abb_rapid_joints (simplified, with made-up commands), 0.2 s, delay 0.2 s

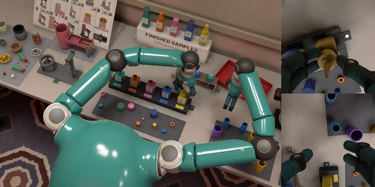R joints 137 102 -80 105 111 -106 -141, 456 -383 179, -1 1 -100, -100 6 1, 47, tips 0 -33 145, 12 31 147, -12 31 147. L joints 141 13 -77 60 -76 94 -36, 481 -180 103, 0 -1 -100, -41 -91 1, 23, tips 0 21 145, 12 -19 146, -12 -20 146. Torso joints 283. Base. Camera -477 -301 1520, 52 18 -84, 35 -94 2
T_ROB_R: MoveAbsJ [136.9,102.5,-79.6,104.7,111.4,-105.9,-141.3], v10, fine, tool0;
T_ROB_R: g_MoveTo 46.9;
T_ROB_R: Set_thumb [0.0,-32.5,145.5];
T_ROB_R: Set_index [11.5,31.5,146.7];
T_ROB_R: Set_middle [-11.5,31.5,146.6];
T_ROB_L: MoveAbsJ [140.7,12.6,-76.9,59.7,-76.2,94.3,-36.2], v10, fine, tool0;
T_ROB_L: g_MoveTo 22.8;
T_ROB_L: Set_thumb [0.0,20.6,145.4];
T_ROB_L: Set_index [11.5,-19.0,146.4];
T_ROB_L: Set_middle [-11.5,-19.6,146.4];
Set_torso [283.5];
Set_base [0.0,0.0,0.0];

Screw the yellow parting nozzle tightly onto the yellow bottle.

T_ROB_R: g_MoveTo 47.6;
T_ROB_R: Set_thumb [0.0,-32.7,145.5];
T_ROB_R: Set_index [11.5,32.1,146.6];
T_ROB_R: Set_middle [-11.5,32.1,146.6];
T_ROB_L: MoveAbsJ [140.2,12.4,-76.1,59.5,-77.0,94.8,-48.9], v20, fine, tool0;
T_ROB_L: g_MoveTo 4.1;
T_ROB_L: Set_thumb [0.0,-2.2,135.4];
T_ROB_L: Set_index [11.5,-2.6,139.9];
T_ROB_L: Set_middle [-11.5,-2.8,140.1];
Set_base [-0.1,-0.1,0.0];
